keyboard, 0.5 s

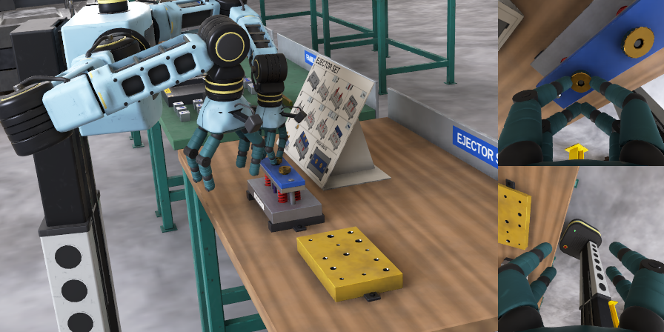R -72 404 1107, -8 99 12, -81 0 -58, 70, tips 19 -44 131, 19 43 131, -19 43 131, -19 -43 131. L 3 575 1661, -8 100 4, -43 0 -90, 19, tips 19 17 130, 19 -18 130, -19 -5 126, -19 5 126. Base. Camera 1521, -3 34 94, 100 8 0

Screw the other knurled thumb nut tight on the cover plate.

L> d4 w5 e20 x15 index 1 2 -1
